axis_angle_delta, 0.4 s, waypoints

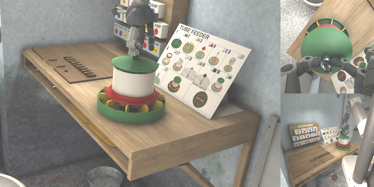R 701 2 1062, 0 0 -100, 27 96 0, 16, tips 0 -23 158, 30 106 171, 0 17 159, -30 106 170. Camera 703 -1223 1433, 2 92 -40, 100 2 10

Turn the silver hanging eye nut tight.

position: 0.2 -0.1 0.0; rotation: 0.00 0.00 -1.00 51.7; gripper: 0.2; thumb: 0.0 0.8 -0.4; index: 0.0 -0.8 0.4; middle: 0.0 -1.4 -0.7; ring: 0.0 -0.8 0.5
